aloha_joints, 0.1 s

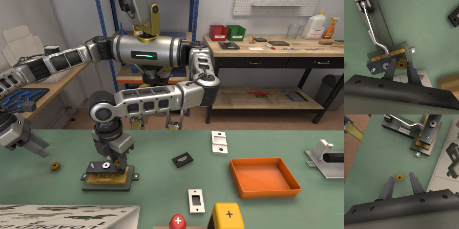R joints 84 36 -74 62 -77 99 -107, 531 -209 969, -18 34 -92, 71 69 12, 42. L joints 87 12 -84 70 -94 95 -143, 516 35 946, 0 0 -100, 34 94 0, 29. Torso joints 391. Base. Camera 811 259 1384, -78 -15 -60, -19 98 0
[1.527, 0.214, -1.464, 1.223, -1.647, 1.650, -2.488, 0.26, 1.459, 0.627, -1.287, 1.084, -1.351, 1.728, -1.873, 0.38, 0.391, 0.000, 0.000, 0.000]

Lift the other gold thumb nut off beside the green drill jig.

[1.484, 0.209, -1.414, 1.219, -1.700, 1.675, -1.995, 0.00, 1.448, 0.628, -1.290, 1.084, -1.354, 1.717, -1.879, 0.38, 0.397, 0.000, 0.000, 0.000]
